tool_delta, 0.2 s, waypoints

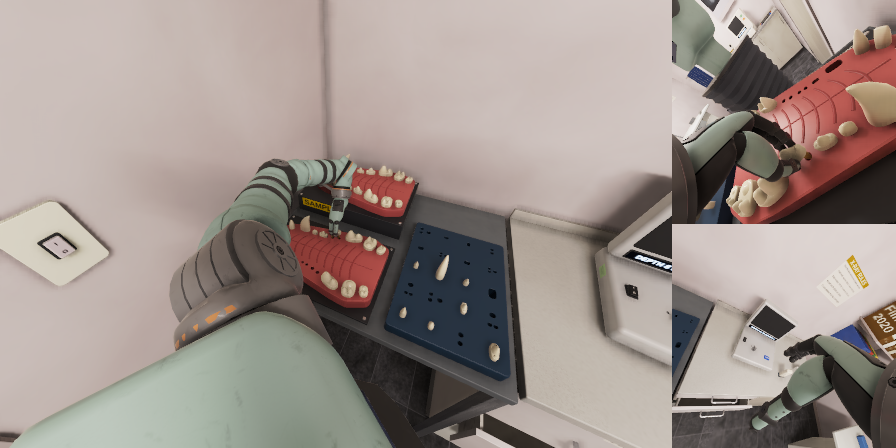R 462 -16 -2, 0 100 0, 85 0 52, 81, tips 13 -10 103, 18 89 104, 3 90 105. L -3 565 558, 0 100 0, 14 0 99, 13, tips 12 -26 104, 21 -51 105, 6 -51 106. Base. Head 58 44. Camera 609, 0 69 72, 100 0 0

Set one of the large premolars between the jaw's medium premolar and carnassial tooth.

R500500500 L500499513500500499487t502478491i498510497m499512495 B500500500
